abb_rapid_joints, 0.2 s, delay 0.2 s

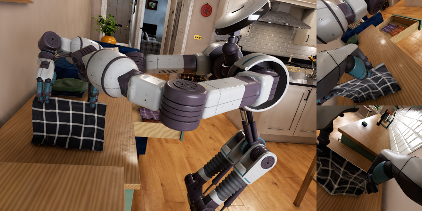R joints 105 9 -53 43 88 -85 -60, 930 24 1030, 1 1 -100, 3 100 1, 0, tips 21 50 153, 25 69 154, 5 62 155. L joints 114 38 -85 92 112 -64 -41, 736 27 1029, 0 -1 -100, 0 100 -1, 0, tips 22 -47 153, 31 -64 155, 7 -61 154. Torso joints 443. Base. Camera 659 1045 1436, -20 -91 -35, -98 16 15
T_ROB_R: MoveAbsJ [104.8,8.8,-52.8,42.8,87.8,-84.7,-60.4], vmax, fine, tool0;
T_ROB_R: g_MoveTo 0.0;
T_ROB_R: Set_thumb [20.8,50.3,153.5];
T_ROB_R: Set_index [25.3,68.9,153.7];
T_ROB_R: Set_middle [5.3,61.7,154.8];
T_ROB_L: MoveAbsJ [113.8,38.1,-85.2,92.1,111.6,-63.6,-41.3], vmax, fine, tool0;
T_ROB_L: g_MoveTo 0.0;
T_ROB_L: Set_thumb [21.7,-47.4,153.4];
T_ROB_L: Set_index [30.8,-63.5,155.1];
T_ROB_L: Set_middle [7.2,-60.8,154.0];
Set_torso [443.5];
Set_base [0.0,0.0,0.0];

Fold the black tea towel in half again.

T_ROB_R: MoveAbsJ [106.3,7.4,-52.5,46.6,87.4,-85.7,-55.2], vmax, fine, tool0;
T_ROB_R: g_MoveTo 0.2;
T_ROB_R: Set_thumb [26.0,87.6,135.2];
T_ROB_R: Set_index [28.6,47.0,144.2];
T_ROB_R: Set_middle [6.7,47.9,147.4];
T_ROB_L: MoveAbsJ [116.8,42.6,-84.5,95.4,114.1,-66.4,-40.9], vmax, fine, tool0;
T_ROB_L: Set_thumb [26.3,-85.7,135.1];
T_ROB_L: Set_index [27.8,-37.4,142.3];
T_ROB_L: Set_middle [7.1,-49.2,147.1];
Set_torso [442.0];
